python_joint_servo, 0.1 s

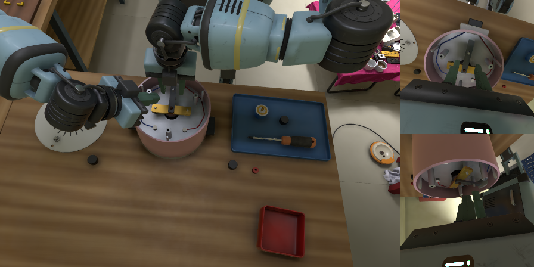R joints 115 45 -107 99 -38 72 85, 396 -129 179, -52 57 -64, -73 -68 0, 0. L joints 118 -2 -99 101 95 -80 102, 349 -89 157, 0 0 -100, -2 100 0, 36. Torso joints 448. Base. Camera 718 -31 730, -40 4 -92, -7 100 7
right.servo_j([2.010, 0.791, -1.867, 1.735, -0.655, 1.261, 1.487])
right.gripper.move(0.000)
left.servo_j([2.066, -0.027, -1.728, 1.762, 1.656, -1.393, 1.787])
left.gripper.move(0.036)
torso.move(0.448)
base.move(0.000, 0.000, 0.000)

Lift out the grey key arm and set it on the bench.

left.servo_j([2.059, -0.029, -1.735, 1.759, 1.648, -1.388, 1.787])
